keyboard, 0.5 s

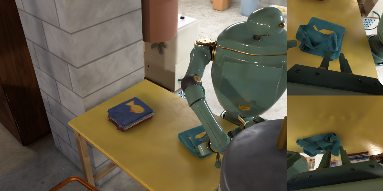R 237 1023 1018, -23 74 63, -90 9 -43, 28. L 371 1023 1092, -44 74 51, 82 9 57, 28. Base. Camera 1098, -2 58 82, 100 3 0

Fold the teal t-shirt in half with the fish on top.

R> d14 r22 s25 k15 l9 z4 L> d15 r22 s24 k15 l9 z4
